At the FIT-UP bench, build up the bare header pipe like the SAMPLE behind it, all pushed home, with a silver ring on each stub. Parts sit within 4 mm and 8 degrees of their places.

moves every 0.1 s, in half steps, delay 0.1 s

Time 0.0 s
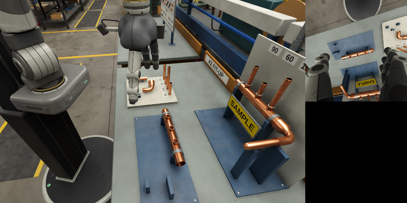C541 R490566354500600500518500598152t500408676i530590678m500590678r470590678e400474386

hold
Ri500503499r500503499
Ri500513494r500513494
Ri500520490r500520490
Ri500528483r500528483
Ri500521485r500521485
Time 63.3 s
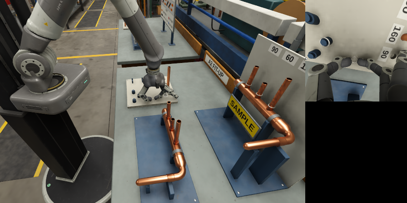C541 R500646422500600500595500531014t500476658i530621661m500513660r470623659e448495409

Ri500493506r500492506
hold
Ri500494504r500495504
hold
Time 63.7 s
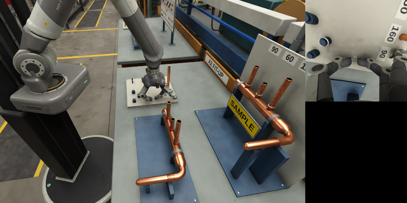C541 R501646422502600500595498531014t500476658i530615665m500513661r470614666e447494408

hold
hold
R494498499
R496490499
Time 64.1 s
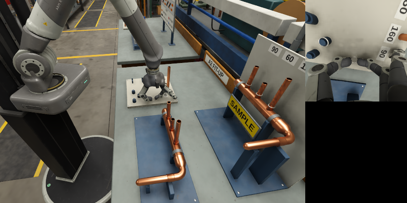C541 R501646422502600501595498531014t500476658i530612667m500513661r470614666e447494408

R498484498
R500480500
R500464500
R500444500
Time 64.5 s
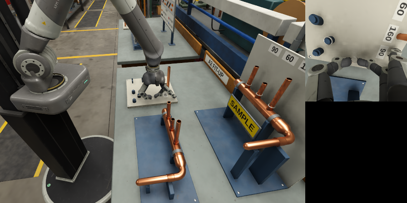C541 R500642422500600500595500531014t500476658i530606672m500513661r470611668e445493408

R501420496
R502406489
R507404472500498500500
R511414453
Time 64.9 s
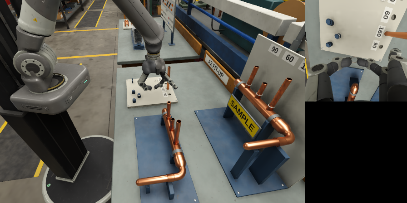C541 R501624420501600500595499531014t500476658i530606672m500513661r470611668e434485404

R517428431500498502500
R522440414
R524452406500498502500
R524458404498496500500
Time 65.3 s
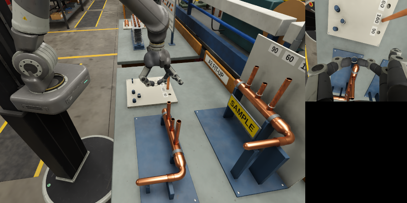C541 R505608404500600501595499533014t500476658i530606672m500513661r470611668e426481397

R526464401498496500500
R525466399500496500500
R525470399500496500500
R525472399
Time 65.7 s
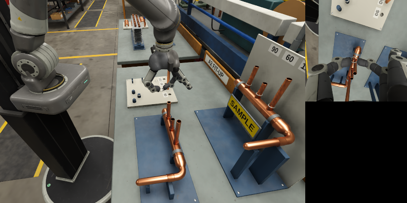C541 R510600382500600501593499536014t500476658i530606672m500513661r470611668e425480391

R525474399498498500500
R525474399498496500500
R525472399
R523474400500498500500
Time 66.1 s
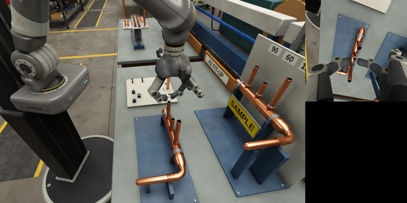C541 R516594360500600500592500538014t500476658i530606672m500513661r470611668e429482385

R522478406
R520486417
R515502440
R509518464e523514491
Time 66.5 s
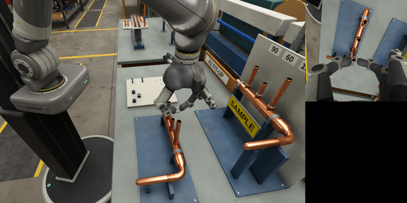C541 R520590341500600501592500539014t500476658i530606672m500513661r470611668e435486378

R503526485
R502522498
R500514500
hold
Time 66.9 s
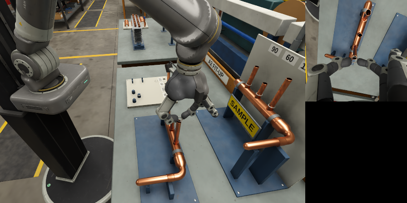C541 R521595337500600500592500539014t500476658i530606672m500513661r470611668e439488377

hold
hold
R500502502
R500506502
R500508502
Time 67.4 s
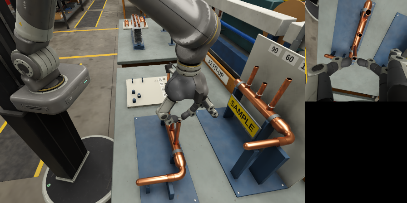C541 R521595338500600500592500539014t500476658i530606672m500513661r470611668e439488377

R500506502
R498506500
R498506500
R500506500
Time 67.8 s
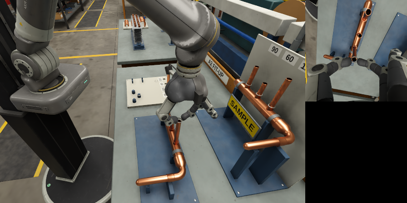C541 R521597338500600500592500539014t500476658i530606672m500513661r470611668e440489377

R502508500
R500510500
R500510500
R500506500
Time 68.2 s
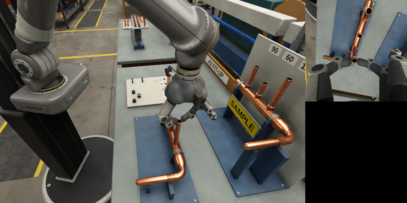C541 R521599338500600500592500539014t500476658i530606672m500513661r470611668e440489377

hold
hold
R500512500
R500526500
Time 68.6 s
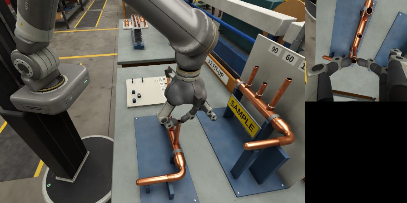C541 R521600338500600500592500539014t500476658i530606672m500513661r470611668e440489377

R500540500
R498546500
R498552500
R500554500
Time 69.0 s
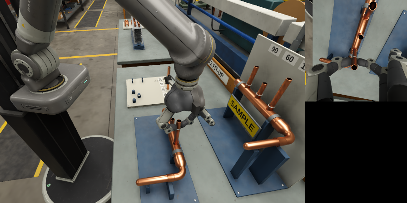C541 R521607338500600500592500539014t500476658i530606672m500513661r470611668e443491376

R500552500
R500548500
R500540500
R500530500
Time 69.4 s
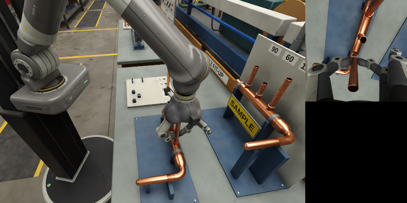C541 R521619338500600500592500539014t500476658i530606672m500513661r470611668e448495374

R500516500
hold
hold
R500502500t500503499i500505497m500495497
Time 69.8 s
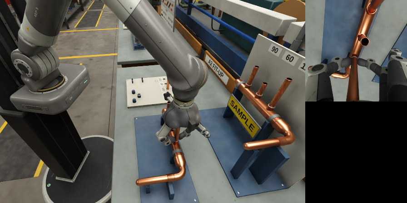C541 R521623338500600500592500539014t500476658i530606672m500513661r470611668e449496373

Rt500501500i500502499m500498499
Rt500499500i500501500m500501500
Rt500498500m500502500
R500490500t500496500m500504500
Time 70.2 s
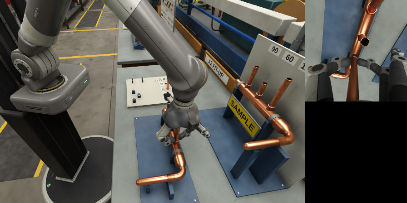C541 R521623338500600500592500539014t500475658i530606671m500513660r470611668e449496373

R500474500t500495500m500505500
R498450500t500490500i500509494m500515500r500506495
R498430502i500513490m500515500r500507495
R499420515t500496500r500505496
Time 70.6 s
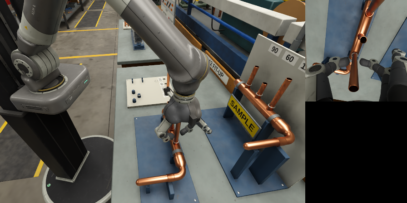C541 R521615338500600500592500539031t500468658i530611668m500523661r470613667e447494374

R498420529i500509492r500505496
R494436554t500501500r500505496
R491454577500498502500i500510492
R490472594r500505496
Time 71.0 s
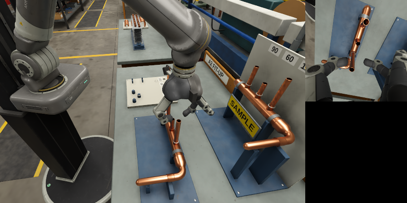C541 R520600347501600500592499539041t500466658i530617664m500531661r470616665e439488379

R487486600r500505496
R486494605500498500500i500504496r500505496
R486498607i500503497r500505495
R488500606500498500500i500503497r500504496
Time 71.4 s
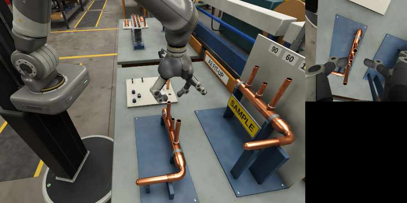C541 R517597369501600500592499540041t500467658i530622659m500531661r470621661e432483387

R488504604500498502500i500504496r500504496
R488506604500496502500r500503497
R488508604
R486508605502498500500i500503497
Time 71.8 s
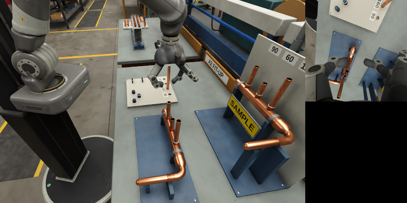C541 R515598392500600499591500542041t500467658i530622660m500531661r470620661e428481393

R486510605502498500500r500503497
R488510604r500503497
R488514604500496500500r500506494
R487514602i500503497
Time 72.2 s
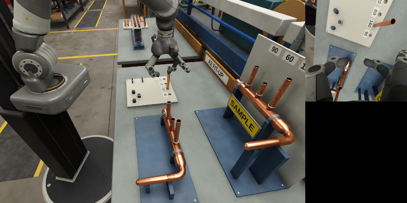C541 R512600415500600500590500543041t500467658i530621660m500531661r470617663e428481399

R487516602502498500500
R487518602502498500500e512512540
R487520602i500503497
R485524603500498500500
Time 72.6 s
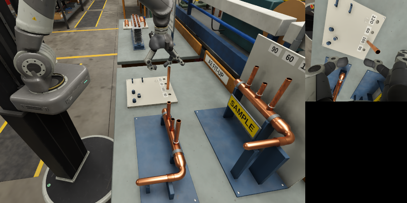C541 R509604438500600500589500545041t500467658i530620661m500531661r470619662e430483406

R487528600502498500500i500503497
R488538596502498500500i500503497
R489550588i500506494
R491566569502498500500
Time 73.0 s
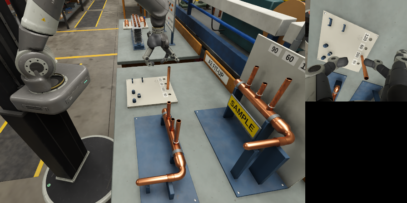C541 R506611460500600500589500546041t500467658i530618663m500531661r470619662e434488416

R495578546i500507494
R498588523
R499592506i500504497
R500576500i500503497
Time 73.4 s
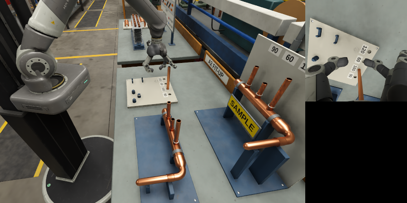C541 R505629469500600500588501547041t500467658i530623659m500531661r470619662e442496425

R500554498
R499526496
R499508496
hold
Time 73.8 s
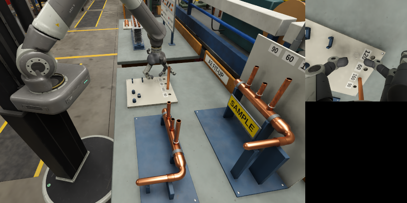C541 R505639469500600500588500547041t500467658i530625657m500531661r470619662e447501428

hold
R503512504t500505500m500495500
R505526505t500506500
R505530503m500494500
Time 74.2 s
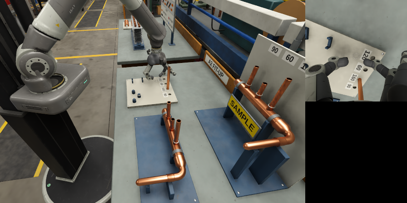C541 R505641469500600500588500547037t500469658i530625657m500529661r470619662e448502428

R502524502t500504500m500494500
R500514500m500494500
R500510500t500503500m500494500
Rt500503499m500494499
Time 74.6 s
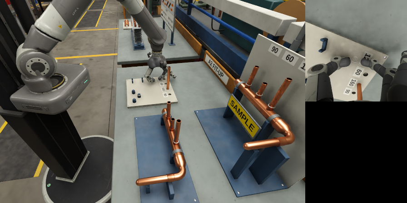C541 R506646470500600500589500546025t500473658i530625657m500522661r470619662e450505430

Rt500504499m500494499
Rt500504500m500495500
Rt500504500m500495500
Rt500504500m500495500
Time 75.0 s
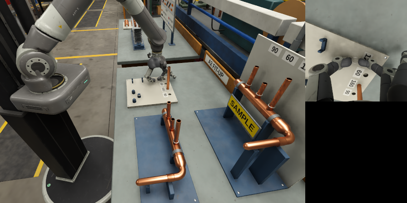C541 R506646470500600500589500547015t500477658i530625657m500515660r470619662e450506430

Rt500500499m500499499
Rt500502498i500496504m500496497r500504497
Ri500493506m500495497r500499501
Rt500504498i500493506m500494497r500496503
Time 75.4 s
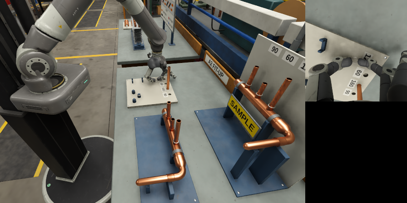C541 R506646470500600500589500547014t500477658i530624658m500514660r470620661e450505430

Ri500492506r500493505
Ri500492506r500494505
Ri500492506r500493505
Ri500492505r500493505
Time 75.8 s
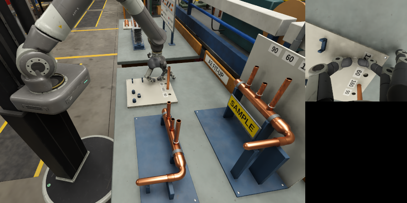C541 R506646470500600500589500547014t500477658i530614666m500514660r470614666e450505430

R500492500i500493504r500496503
R500484500
R500480500i500494503
R500478498i500494503r500502499
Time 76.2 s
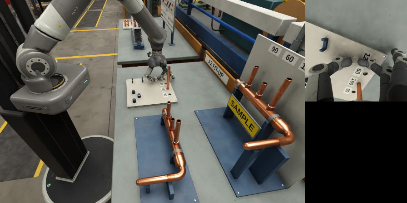C541 R506644470500600500588500547014t500477658i530606671m500514660r470609670e450505429

R500466498
R500448500
R500424500
R500406498
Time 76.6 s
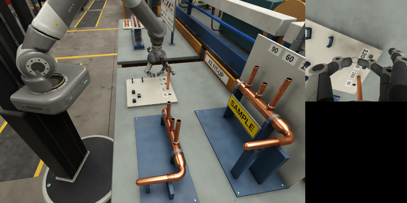C541 R506635470500600501589499547014t500477658i530600673m500514660r470609670e446501427

R502396487498500500500
R504398477
R506408456
R506422436500502502500
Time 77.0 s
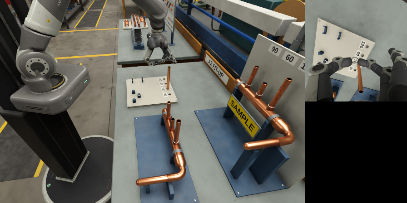C541 R506613466501600500588499547014t500477658i530600673m500514660r470609670e438491421

R509438419
R511452408498502500500
R511464402498502500500
R511470398
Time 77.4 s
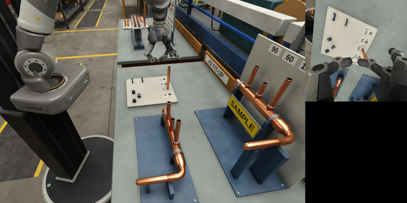C541 R508600448501600500589499545014t500477658i530600673m500514660r470609670e430484411

R512476396498504502500
R512480396
R512484396
R512484394500502500500
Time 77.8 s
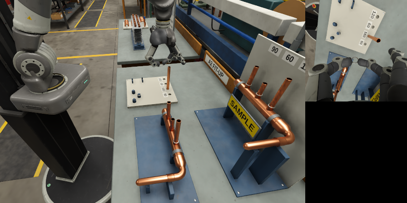C541 R511595425500600500590500544014t500477658i530600673m500514660r470609670e426481402

R512488394500504500500
R512490394
R512490394498502500500
R512492394498504500500
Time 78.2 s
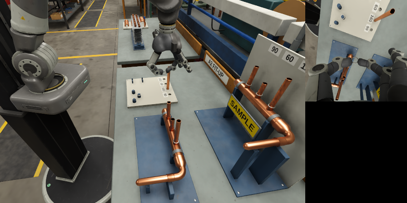C541 R513592401500600501591500542014t500477658i530600673m500514660r470609670e424480396

R512494394
R512496396500502500500
R512498394
R512504394498502500500e523510481
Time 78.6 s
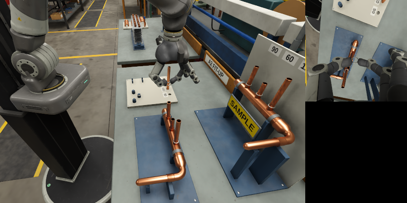C541 R516591378500600501592500540014t500477658i530600673m500514660r470609670e426481390

R511514400
R511524412
R507542433500502498500
R505558460
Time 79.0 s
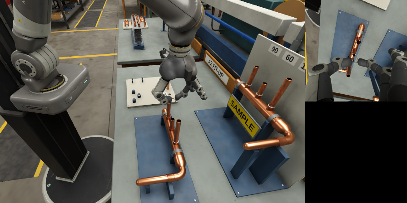C541 R518595357500600500592500539014t500477658i530600673m500514660r470609670e433484385

R501566484
R500564498
R500548500
R500526500
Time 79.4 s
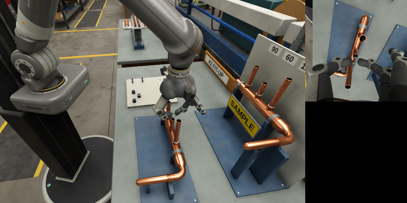C541 R519608353500600500592500539014t500477658i530600673m500514660r470609670e439487382

R500510500
hold
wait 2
R500502502
R501506504
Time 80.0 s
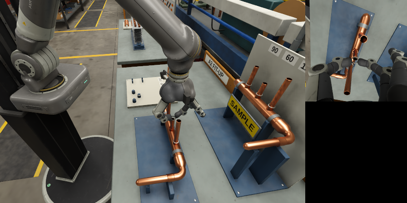C541 R519611353500600500592500539014t500477658i530600673m500514660r470609670e440488382

R500508502
R500506500
R500506500
R500506500
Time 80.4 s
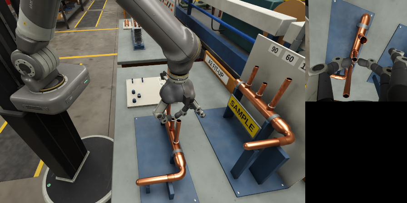C541 R519612354500600500592500539014t500477658i530600673m500514660r470609670e441489382

R500508500
R500508500
R498510500
R498510500
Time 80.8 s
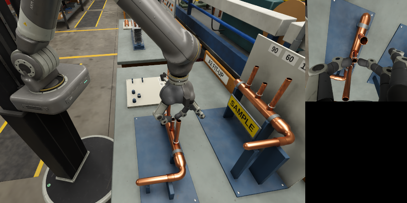C541 R519614354500600500592500539014t500477658i530600673m500514660r470609670e442489382

R500506500
hold
hold
R500510500
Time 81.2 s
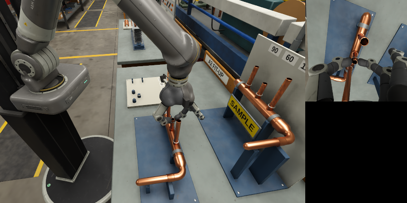C541 R519615354500600500592500539014t500477658i530600673m500514660r470609670e442490382

R500522500
R500530500
R500532500
R498530500
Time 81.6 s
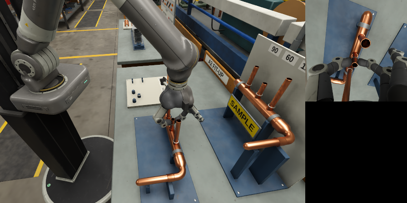C541 R519619354500600500592500539014t500477658i530600673m500514660r470609670e444491381

R500524500
R500512500
hold
hold
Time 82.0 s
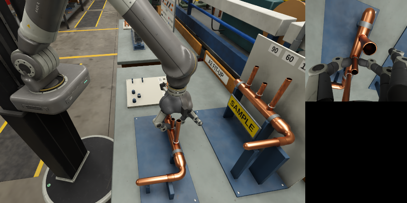C541 R519624354500600500592500539014t500477658i530600673m500514660r470609670e447493381

R500502500t500503499m500496498r500501499
Rt500501500m500498500r500501500
Rt500499500m500501500r500501500
R500498500t500498500m500502500
